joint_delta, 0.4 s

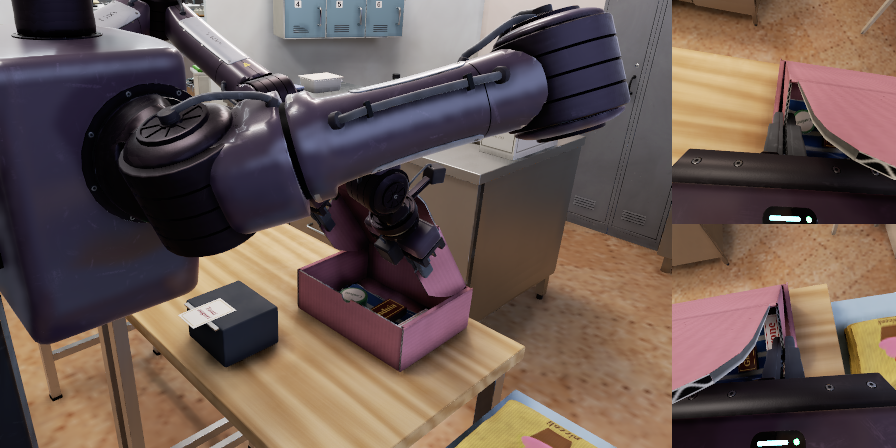R joints 112 36 -121 122 -60 -29 -6, 509 -126 169, 58 1 -82, -4 -100 -5, 2. L joints 111 29 -120 120 -64 -29 3, 504 101 169, 58 2 -82, 7 -100 3, 2. Torso joints 805. Base. Camera -135 -614 603, 62 67 -41, 74 -67 3

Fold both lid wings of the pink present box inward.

R500497501496497507501498 L500502500500503502498512 B500500500
